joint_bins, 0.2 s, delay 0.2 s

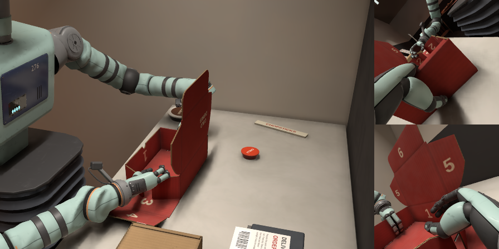R joints 26 33 -47 110 34 -8 76, 431 43 872, -5 97 -22, 97 10 23, 19, tips 13 25 104, 18 56 105, 4 57 105. L joints 26 51 -11 92 135 -102 -44, 438 264 819, -2 -26 -97, 5 97 -26, 7, tips 13 -28 104, 18 -48 105, 3 -48 104. Torso joints 212. Base. Camera 783 -838 1467, -26 86 -44, 96 29 0

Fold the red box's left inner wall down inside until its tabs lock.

128 127 128 128 128 128 128 81 128 127 128 128 128 128 128 128 128 128 128 128 128 128 128 128 0 128 128 128 128 128 128 128 128 128 128 128 128 128
